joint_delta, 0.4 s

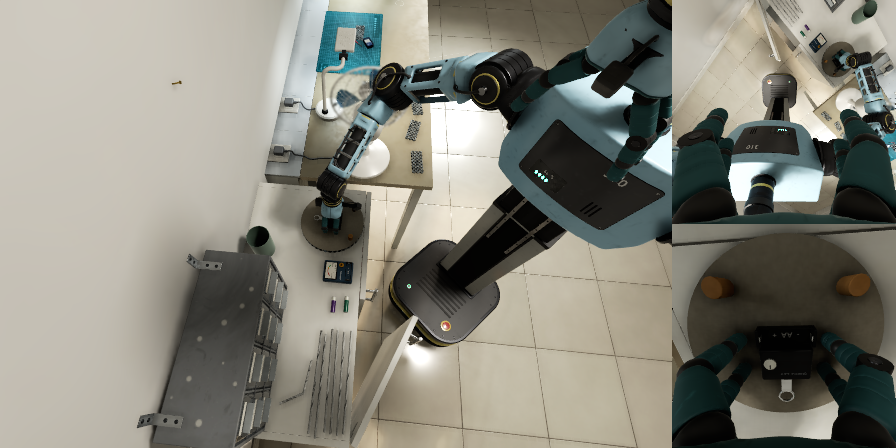R joints 7 59 -40 83 58 -59 -27, 365 -421 831, 1 0 -100, 74 67 1, 75, tips 19 -46 131, 19 46 131, -19 46 131, -19 -46 131. L joints 155 -3 -94 58 -28 115 -17, 281 -56 1550, 0 0 -100, 0 -100 0, 112, tips 19 66 131, 19 -66 131, -19 -66 131, -19 66 131. Torso joints 885. Camera 667 -27 1856, -26 -33 -91, -77 64 -1

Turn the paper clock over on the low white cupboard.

R500500500500499500501486t500508500i500492500m500492500r500508500
